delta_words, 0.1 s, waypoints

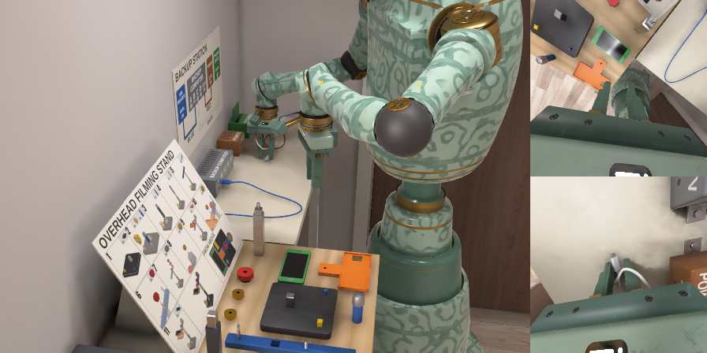R -8 832 1700, -2 99 -11, -98 0 18, 19. L 96 639 1191, 0 100 0, -19 0 98, 28. Base. Camera 846, -1 47 88, 100 1 0

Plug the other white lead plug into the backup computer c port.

R up 1 tipaway 0 L right 0 tipaway 0 B500500500
